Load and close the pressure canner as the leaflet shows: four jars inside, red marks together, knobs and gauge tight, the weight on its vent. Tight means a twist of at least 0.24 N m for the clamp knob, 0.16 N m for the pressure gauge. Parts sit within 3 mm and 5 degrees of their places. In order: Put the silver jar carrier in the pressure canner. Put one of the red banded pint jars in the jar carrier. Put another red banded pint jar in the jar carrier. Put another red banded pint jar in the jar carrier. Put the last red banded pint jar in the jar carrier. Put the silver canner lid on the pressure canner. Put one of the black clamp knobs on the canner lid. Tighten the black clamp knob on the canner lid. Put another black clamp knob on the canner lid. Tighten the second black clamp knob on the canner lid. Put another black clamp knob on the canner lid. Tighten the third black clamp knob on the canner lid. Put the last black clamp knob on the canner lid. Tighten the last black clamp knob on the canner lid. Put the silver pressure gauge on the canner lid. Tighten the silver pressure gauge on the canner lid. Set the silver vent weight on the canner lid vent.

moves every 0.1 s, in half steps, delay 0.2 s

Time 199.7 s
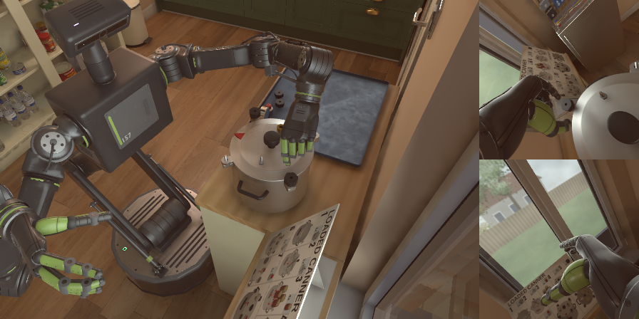C550 R441625311596525514520480404096t515488623i521606624m504606625r487607622l472604602e361689326 L524665391505599489544508590029t515484624i515423625m506456574r490460566l479461560e514650479

L499512602469494486500e476540644
L500518605472494485500
L499522606477494483500
L499524606481494481500
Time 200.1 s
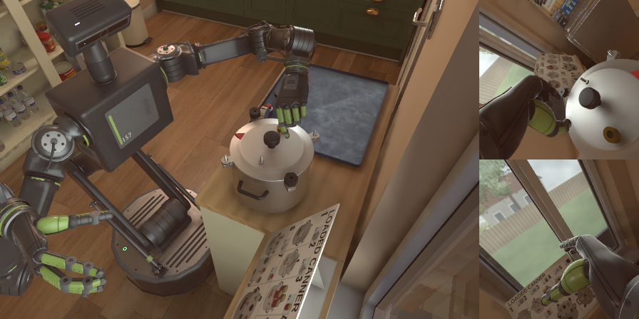C550 R442625311596525514520480404096t515488623i521606624m504606625r487607622l472604602e361689326 L525665412516593466542524587029t515484624i515423625m506456574r490460566l479461560e513659510

L500524605489494483500
L500524605498492487500
L499522602505492491500
L500522600510492494500
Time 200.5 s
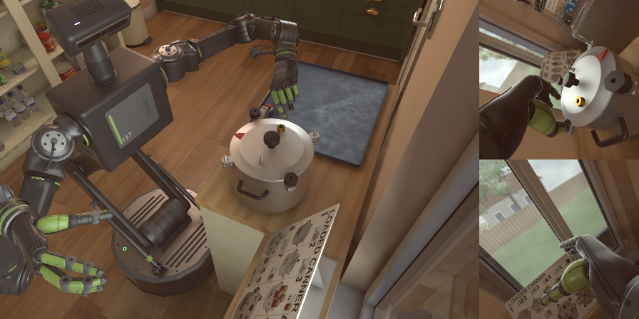C550 R442625312596525514520480404096t515488623i521606624m504606625r487607622l472604602e361689326 L526670435530585457542529586029t515484624i515423625m506456574r490460566l479461560e499663538

L501522598514492496500
L503524599514492499500
L502522601517492502500
L503522599520492509500
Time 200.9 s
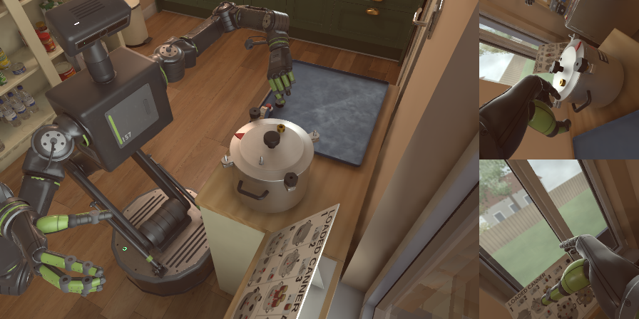C550 R442625312596525514520480404096t515488623i521606624m504606625r487607622l472604602e361689326 L527676457537586464537521590029t515484624i515423625m506456574r490460566l479461560e482660553

L504522598522492514500
L507524597524492518500
L505526596523492521500e485496506
L506530594521492525500e491502504
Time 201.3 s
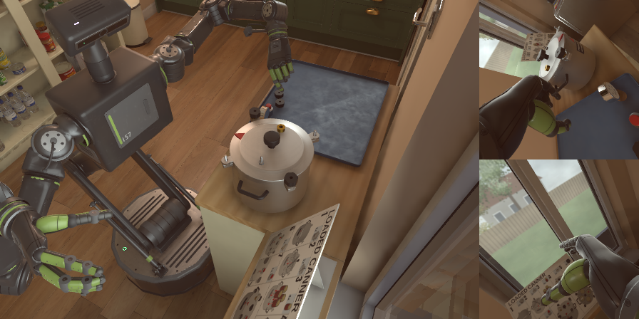C550 R441625312596525514520480404096t515488623i521606624m504606625r487607622l472604602e361689326 L528681479532592480531510595029t515484624i515423625m506456574r490460566l479461560e470657560

L507538592518494526500e495496502
L508548591515494526500
L508558582511496526500
L506568569508498523500
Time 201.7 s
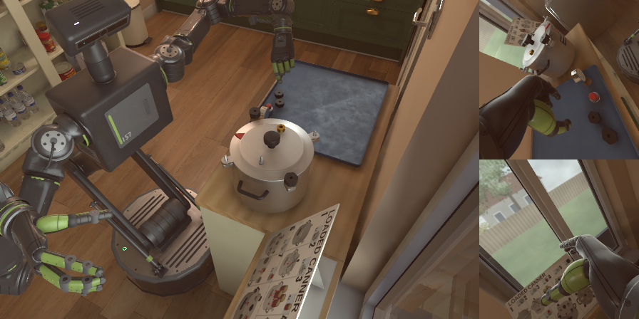C550 R442625312596525514520480404096t515488623i521606624m504606625r487607622l472604602e361689326 L529689501516599494525502597029t515484624i515423625m506456574r490460566l479461560e467657562

L505572550506498515500
L503566529504498509500
L502546513
L501528503
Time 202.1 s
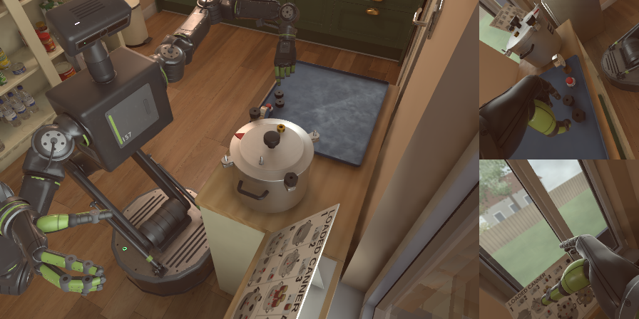C550 R442625312596525514520480404096t515488623i521606624m504606625r487607622l472604602e361689326 L530704514502600499523501597029t515484624i515423625m506456574r490460566l479461560e467656561

L500512500
hold
hold
hold
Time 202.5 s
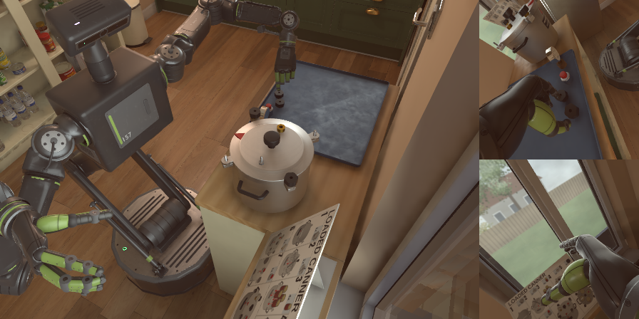C550 R442625312596525514519480404096t515488623i521606624m504606625r487607622l472604602e361689326 L530710515500600500523500597029t515484624i515423625m506456574r490460566l479461560e468656561

hold
L499498497
L500498496
hold
L499498497
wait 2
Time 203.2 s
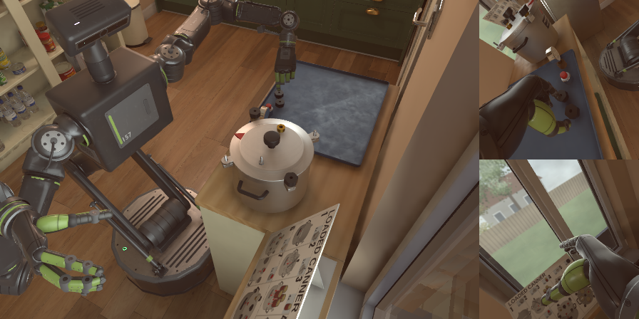C550 R442625312596525514519480404096t515488623i521606624m504606625r487607622l472604602e361689326 L530710515500600500523500597029t515484624i515423625m506456574r490460566l479461560e468656561

L500498500500494500500
L500498500500486500500
L499498497500476500500
L499498497500468500500
L500498500500464500500
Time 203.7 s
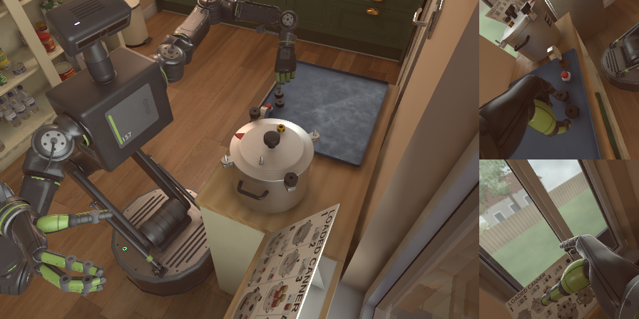C550 R442625312596525514519480404096t515488623i521606624m504606625r487607622l472604602e361689326 L530710515500600500518500598029t515484624i515423625m506456574r490460566l479461560e467656561

L500498500500464500500
L498498499500464500500
L498498499499462497500
L500500500499462497500
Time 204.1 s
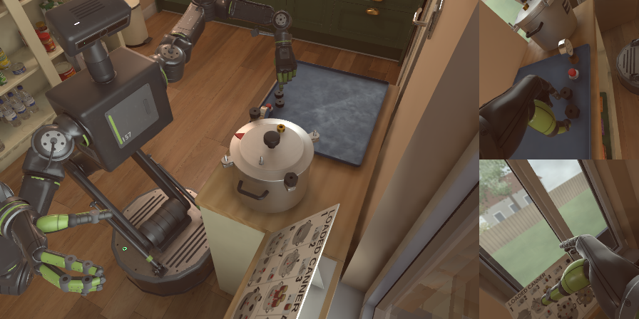C550 R442625312596525514519480404096t515488623i521606624m504606625r487607622l472604602e361689326 L530710515500600500492500600029t515484624i515423625m506456574r490460566l479461560e461653563

L500500500500464500500
L501498498500464500500
L501498498500462500500
L501498498500462500500
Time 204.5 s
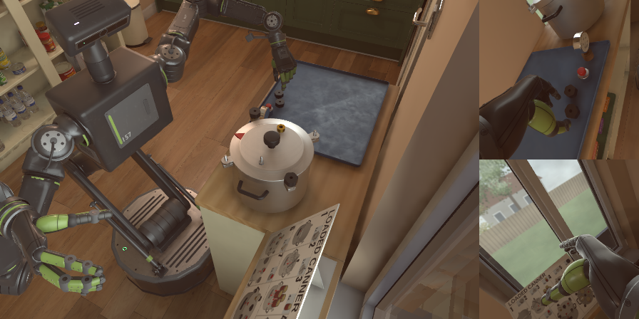C550 R441625312596525514519480404096t515488623i521606624m504606625r487607622l472604602e361689326 L530710515500600500465500593029t515484624i515423625m506456574r490460566l479461560e454650565

L501498498498464499500
L500498500499464497500
L498498499501462498500
L499498497500462500500
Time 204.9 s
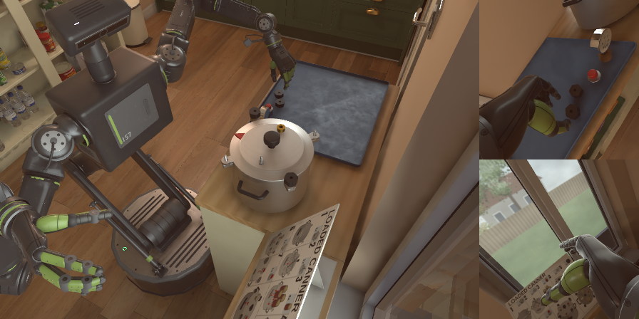C550 R441625312596525514519480404096t515488623i521606624m504606625r487607622l472604602e361689326 L530710515500600500440500580029t515484624i515423625m506456574r490460566l479461560e450644564

L502496496500464500500e496458486
L503498499500464500500
L503498499501462498500
L501498498501462498500
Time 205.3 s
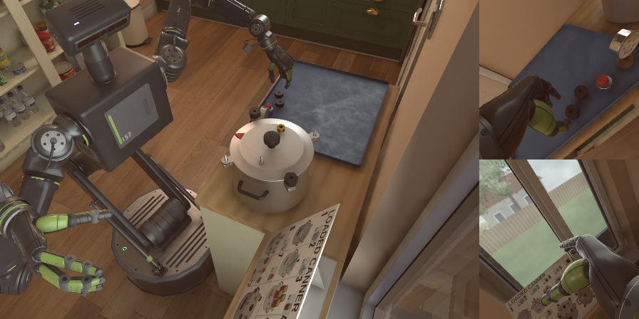C550 R441625312596525514519480404096t515488623i521606624m504606625r487607622l472604602e361689326 L530710515500600500420500560029t515484624i515423625m506456574r490460566l479461560e448635562

L500498496498464499500e515442465
L500498496498462499500e512466477
L501500498498462499500
L500500500498462499500
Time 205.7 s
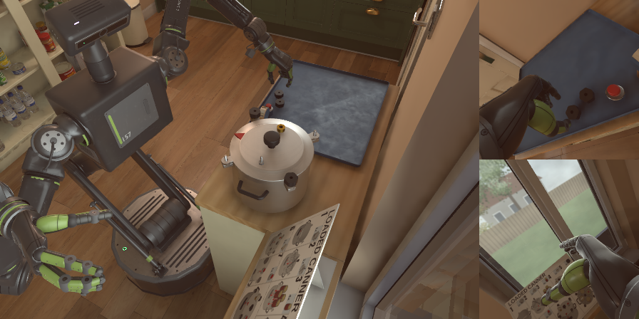C550 R441625312596525514519480404096t515488623i521606624m504606625r487607622l472604602e361689326 L530710515500600500406500535029t515484624i515423625m506456574r490460566l479461560e450622555

L500500500498462499500
L502498501500460500500
L503498499500460500500
L501500498500462500500
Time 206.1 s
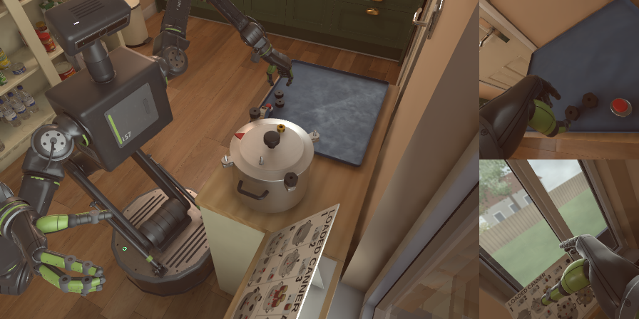C550 R441625312596525514519480404096t515488623i521606624m504606625r487607622l472604602e361689326 L529711515500600500401500511029t515484624i515423625m506456574r490460566l479461560e451624556

L499504497500464500500
L500518500500472500500
L500534500500482500500
L500540500501490503500
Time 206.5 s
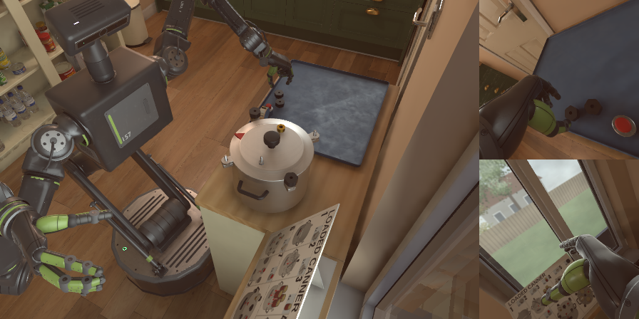C550 R441625312596525514519480404096t515488623i521606624m504606625r487607622l472604602e361689326 L530711515500600500402500479029t515484624i515423625m506456574r490460566l479461560e455628557

L500538500
L500528500
L498520499
hold
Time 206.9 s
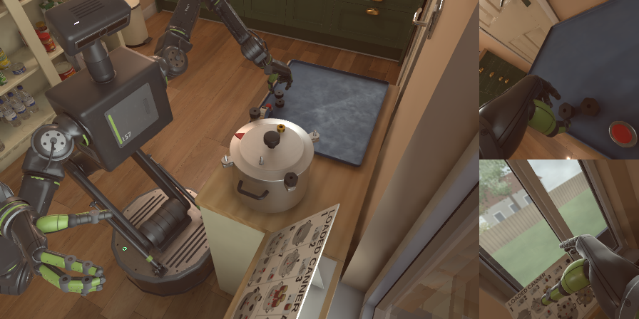C550 R442625312596525514519480404096t515488623i521606624m504606625r487607622l472604602e361689326 L530719515499600500405499470029t515484624i515423625m506456574r490460566l479461560e460632558

hold
hold
L500504500
L500506500
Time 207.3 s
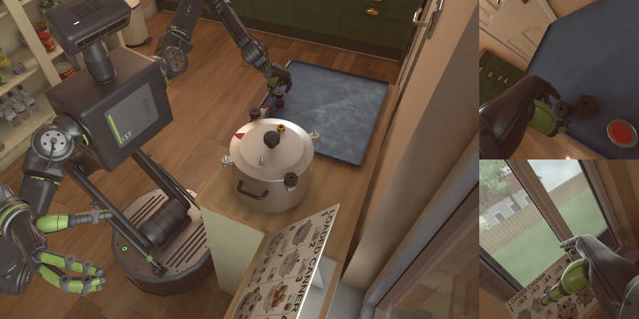C550 R441625312596525514519480404096t515488623i521606624m504606625r487607622l472604602e361689326 L529721515499600500404499470029t515484624i515423625m506456574r490460566l479461560e462633558

L500504500
hold
hold
Lt500495500i500505500
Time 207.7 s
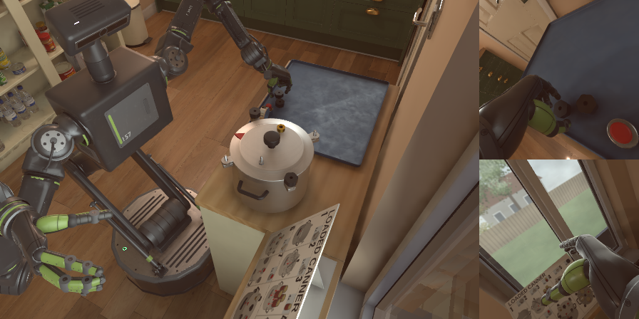C550 R441625312596525514519480404096t515488623i521606624m504606625r487607622l472604602e361689326 L529722515499600500404499471029t515484624i515423625m506456574r490460566l479461560e462634558

hold
Li500505500
Lt500496500i500505500
Li500505500
Lt500496500i500505500
Lt500495499i501505499m500500499r500500499l500500499
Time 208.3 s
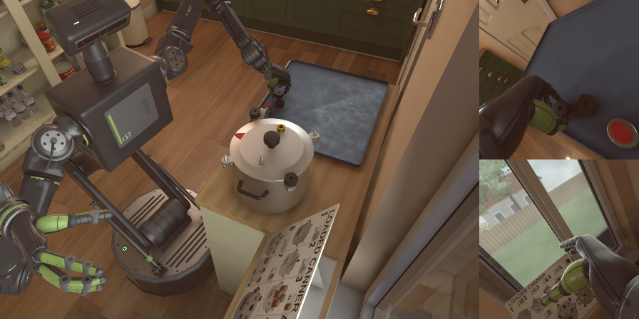C550 R441625312596525514519480404096t515488623i521606624m504606625r487607622l472604602e361689326 L529722515499600500404499471020t515478624i515430626m507456574r490460566l479461560e462634558

Lt500489498i501511497m500500497r500500497l500500498
L498490499t501483496i502517495l501500497
L499476497m500500497r500500497
L502456483t501482496i502517496m500500497r500500497l501500497
L505442466500498500500t501485497i502514497m500500497r500500497
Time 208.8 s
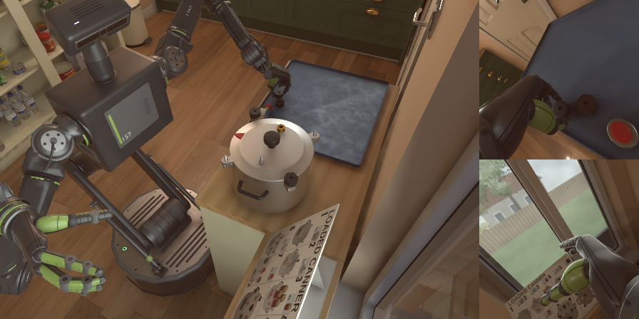C550 R441625312596525514519480404096t515488623i521606624m504606625r487607622l472604602e361689326 L529722515499600500404499470019t515478624i515431625m507456572r490460564l479461558e462633558

L511436442500494500500t501490498i502509498m500500497r500500497l500500498
L516436420500492500500t500492498i501507498m500500497r500500497l500500498
L516442411502490501500t501491498i501509498m500500497l500500498
L516450411502488501500t501488497i501512497m500500497r499499498l500499498
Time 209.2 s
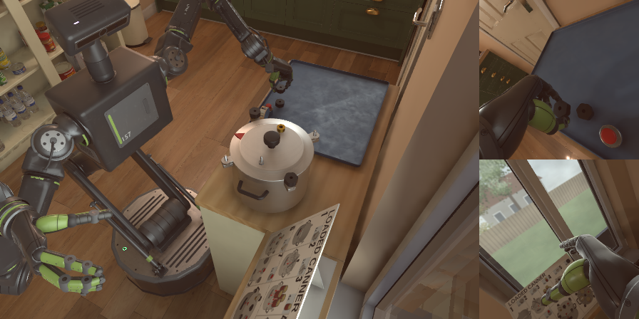C550 R441625312596525514519480404096t515488623i521606624m504606625r487607622l472604602e361689326 L530710508499600500405499469018t515477624i515431625m507456568r491460561l479461555e463633557

L511466433500490500500t501486497i502514497m500500497
L508480461500492500500t501484497i502516496m500499498r499499498l500499499
L504486475500494500500t501483496i502518495m500499498r500499499l500499499
L503488477499494502500e546590470
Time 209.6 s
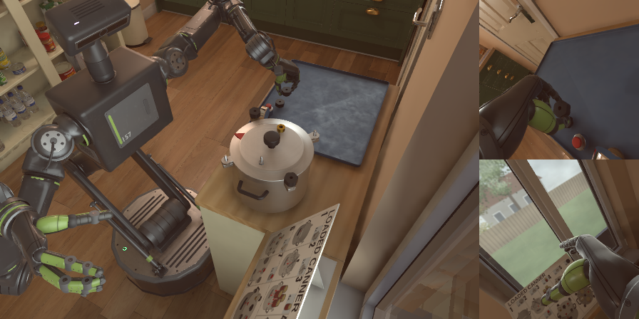C550 R442625312596525514519480404096t515488623i521606624m504606625r487607622l472604602e361689326 L533700491499600501408500461018t515477624i515431625m507456564r490460558l479460552e481650553

Re500500500 L503488477499494502500i503517495r500498499l500499499e536560467
L503488474500496500500t501486497i503514497l500499499e532524470
L503488474500496500500t501491498i502509498e529504472
Re498500499 L504488472500496500500t501493499i501507499e524486477
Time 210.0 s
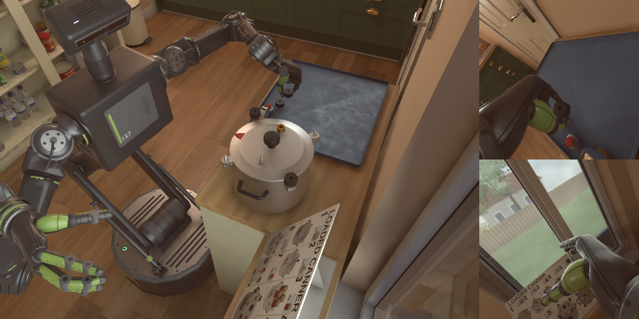C550 R442625312596525514519480404096t515488623i521606624m504606625r487607622l472604602e361689326 L534697486499600501410499457019t515477624i515432625m507455563r490458557l478459551e491667546

L504488475500496500500i500508498m500500501e523478478
Re500500500 L504484475498496499500l500500501e519472478
Re498500499 L505486473497496501500e518470480
Re505504498 L504486475498496499500e517472477
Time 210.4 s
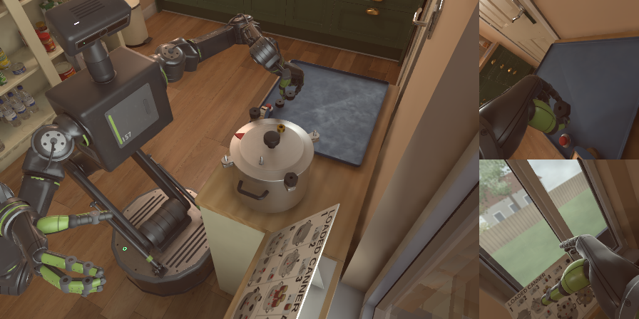C550 R442625312596525514519480404096t515488623i521606624m504606625r487607622l472604602e361689326 L535695480499600501410500455019t516477624i515431626m507455562r490457556l478458551e497666541

L503486474500496500500e517476477
L503486474500496500500e516472475
L506482464500494500500e521466466
L511468438498490499500e532444438
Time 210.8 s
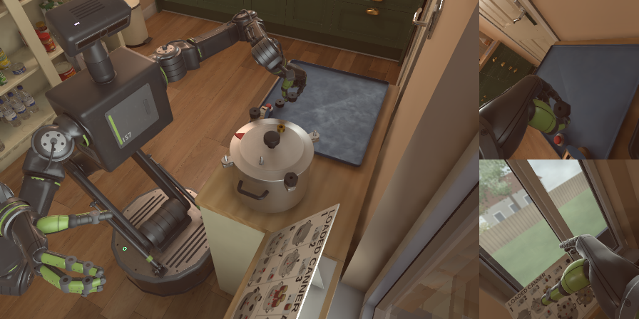C550 R442625312596525514520480404096t515488623i521606624m504606625r487607622l472604602e361689326 L536691474499600501412500452020t516478624i515431625m507455563r490457556l478458552e500660536

L516456416500486500500e537426411
L517448405500484500500t500491498l501500500e533424397
L516450404500484500500t500489498i502509498e523432394
L516452404500486500500t500487497i502511497e511432392
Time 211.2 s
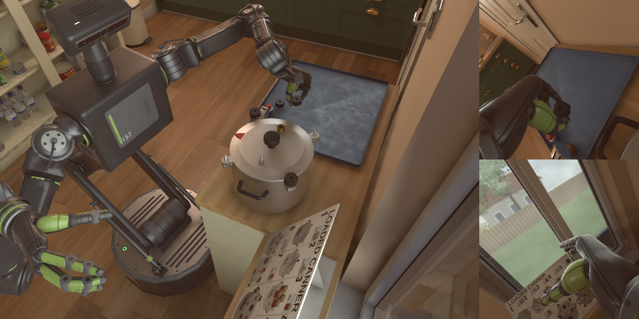C550 R442625312596525514519480404096t515488623i521606624m504606625r487607622l472604602e361689326 L539685462499600501416500446020t516478624i515431625m507455563r490457556l478458552e507648523

L517456405498486499500t500486497i502513497e496426391
L517458405499488497500t501484496i502515496m500500499e485428389
L516464411499490497500t501483496i502517496l500500499e476438394
L513482425e476456410
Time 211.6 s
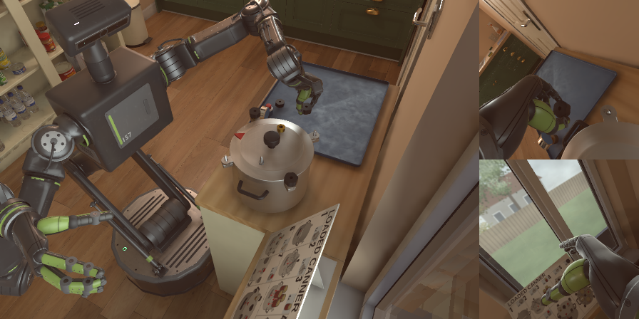C550 R442625311596525514519480404096t515488623i521606624m504606625r487607622l472604602e361689326 L543675440499600502423500436019t515477624i515431625m507455563r490457556l478458551e509632499

L511498447t501483496e485482435
L505510473
L501516494i502516495
L501508503t501489498i502511498
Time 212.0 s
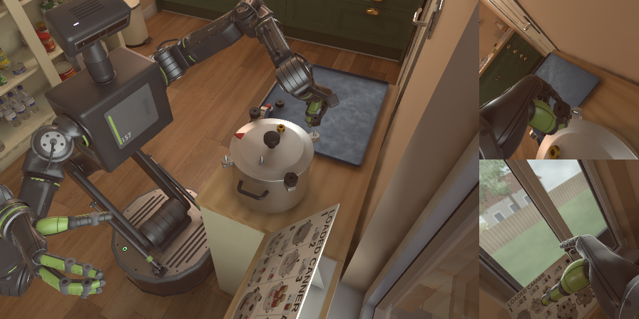C550 R441625311596525514519481404096t515488623i521606624m504606625r487607622l472604602e361689326 L546671423499600502426501433018t515477624i515432625m507455562r490457556l478458551e505623480

Lt500493499i501507499
Lm500500501
Li501508498l500500501
hold
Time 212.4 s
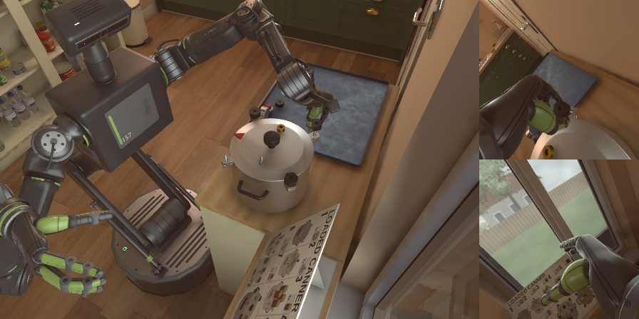C550 R442625311596525514519480404096t515488623i521606624m504606625r487607622l472604602e361689326 L546674422499600502426501433019t515477624i515431626m507455562r490457556l478458551e505624479

L499500502500498500500
L499500506
hold
L499498506
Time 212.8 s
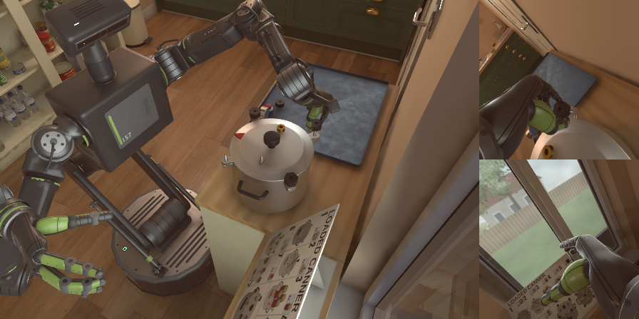C550 R442625311596525514519480404096t515488623i521606624m504606625r487607622l472604602e361689326 L546674422500600502426501432020t515478624i515431625m507455563r490457556l478458551e505624479

hold
hold
hold
L501500503t501491498l501500500
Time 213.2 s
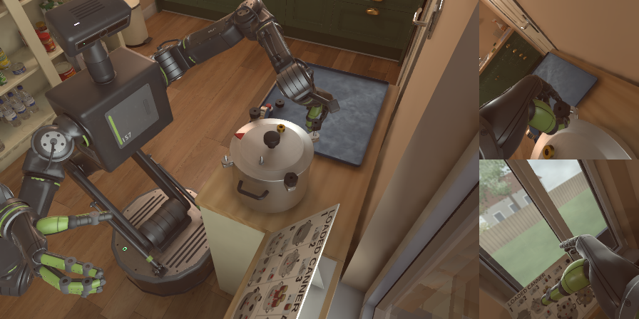C550 R442625311596525514519480404096t515488623i521606624m504606625r487607622l472604602e361689326 L546674423500600502426501432020t515478624i515431625m507455563r490457556l478458551e505624479

L504504502
L504508502
L501510503
L501510503
L501510503
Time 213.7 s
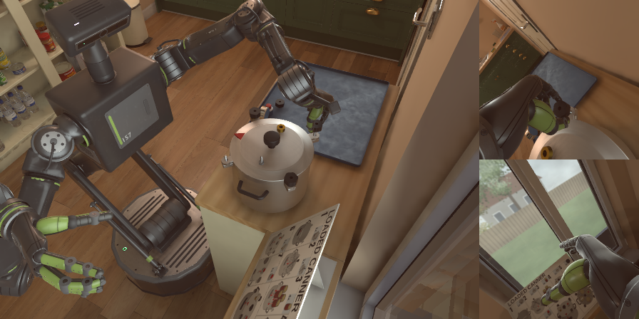C550 R442625311596525514519480404096t515488623i521606624m504606625r487607622l472604602e361689326 L546675422499600502426501432019t515477624i515431626m507455563r490457556l478458551e505625479

L498510504
L498510504
L501508503
L499508502
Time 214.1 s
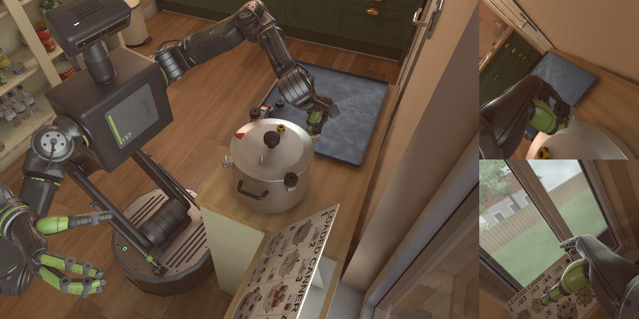C550 R442625311596525514519480404096t515488623i521606624m504606625r487607622l472604602e361689326 L546678422499600502426501432019t515477624i515431626m507455563r490457556l478458551e506626479

L499508502
hold
L501498503t502491498
Lt502490498i501509498
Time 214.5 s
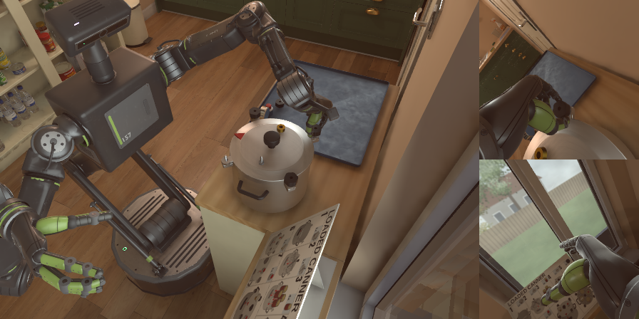C550 R441625311596525514519480404096t515488623i521606624m504606625r487607622l472604602e361689326 L546679422500600502427501432019t515477624i515431625m507455563r490457556l478458551e506627479

hold
Lm500500499
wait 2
L499498502500528500500t501491499i501507499
L499498502500558500500m500500501
L500498504500582500500t501492499
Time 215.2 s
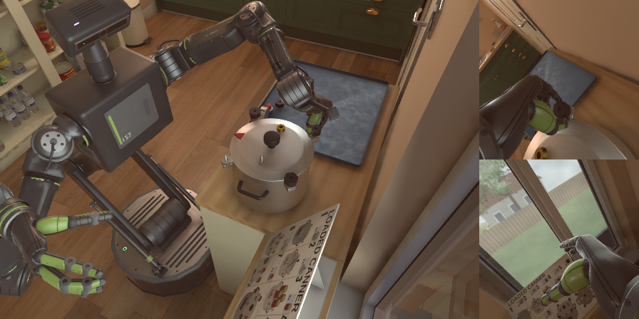C550 R442625311596525514519480404096t515488623i521606624m504606625r487607622l472604602e361689326 L546679422500600502425501434019t515477624i515432625m507455562r490457556l478458551e506627479

L501500503500600500500e503512595
L501500503500608500500t500490498i502509498
L499500502499608502500t499488497i502510497
L501500503499606502500t499486497i502512497m500500499e499540581
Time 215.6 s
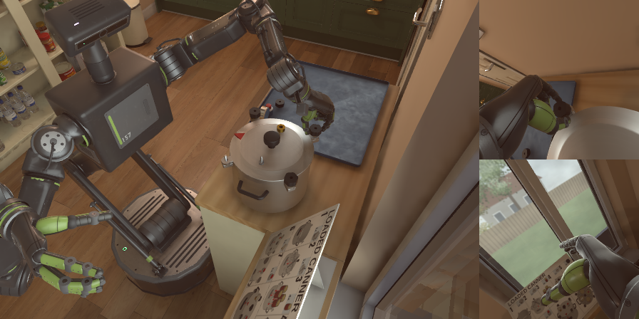C550 R441625311596525514520480404096t515488623i521606624m504606625r487607622l472604602e361689326 L546679422500600503400500494019t517478625i515432626m507455563r490457556l478458551e507628494

L501500503497602501500t499484496i502515496
L501500503498598499500t499482496i502516496
L501500503498594499500
L501500503499594502500
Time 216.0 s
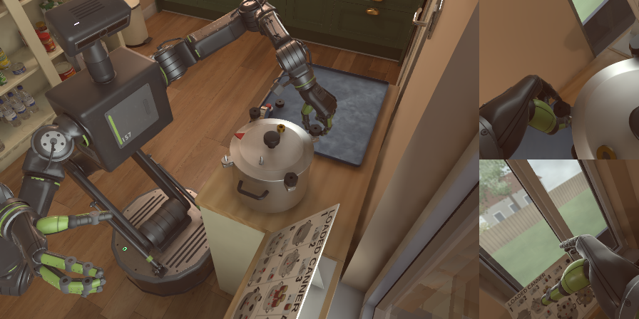C550 R442625311596525514520480404096t515488623i521606624m504606625r487607622l472604602e361689326 L546679422501600503425499566019t517477624i515432625m507455563r490457556l478458551e508636511

L502500505499594502500e519548485
L502500505499596502500
L500502504501600503500
L499502502501604503500
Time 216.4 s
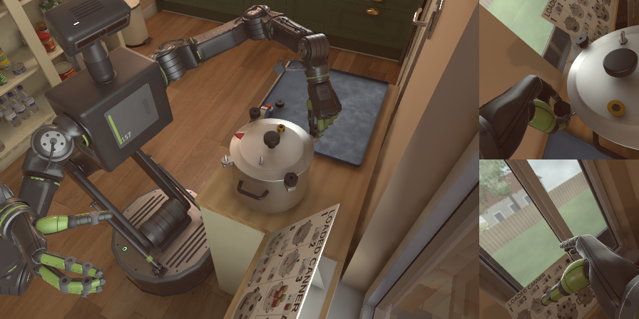C550 R441625311596525514519480404096t515488623i521606624m504606625r487607622l472604602e361689326 L545679422502600502485499599018t517476624i515431625m507455562r490457556l478458551e510645513

L499500502501606503500
L498500504501602503500e510496385
L496500503499566502500t497484496i503518495
L496500503499524502500
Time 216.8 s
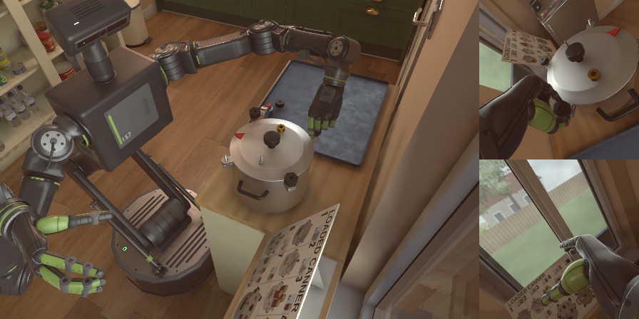C550 R442625311596525514519480404096t515488623i521606624m504606625r487607622l472604602e361689326 L546679422502600501558499581018t518476624i515431626m507455562r490457556l478458551e514649497

hold
hold
L500500500t499488497i502514496
L500498500502494501500t500496499i500505499
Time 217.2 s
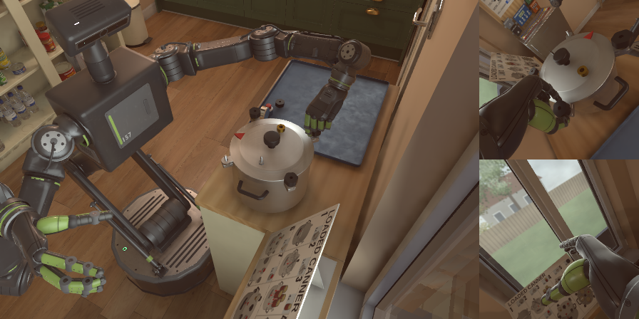C550 R442625312596525514520480404096t515488623i521606624m504606625r487607622l472604602e361689326 L545679422501600500573500568018t515476624i515431626m507455562r490457556l478458551e515648488

L500498500500472500500t501501500i500499500
L501498503500448500500t501502500i500496500
L501498503501424498500t500504500i500494500e490496586
L499498502499406497500t500505500i500494500m500501505r500501502l501502502
